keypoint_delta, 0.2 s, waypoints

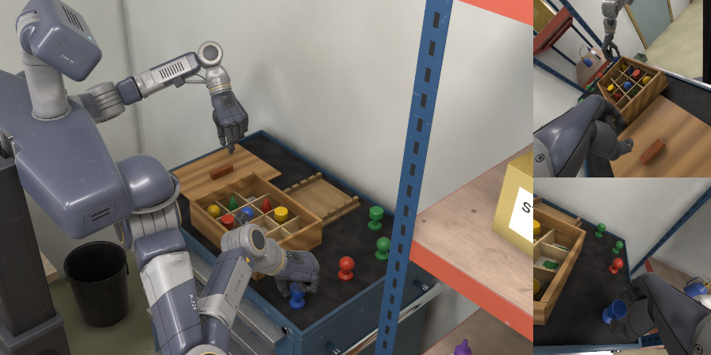R 72 1036 1034, 6 99 13, 94 -10 34, 27, tips 15 18 124, 15 76 125, 7 44 74, -10 40 66, -22 39 60. L -102 962 1483, 2 100 -3, -46 3 89, 18, tips 15 -24 124, 15 -70 125, 6 -43 74, -10 -40 66, -22 -39 59. Base. Camera 1090, 0 58 81, 100 0 0

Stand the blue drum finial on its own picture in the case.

R500499500506499502492500498t501505500i500496500m500500500r500500499l501500500 L500500500498500504502500496t500500500i500499500m500500500r500500500l500500498 B500500500
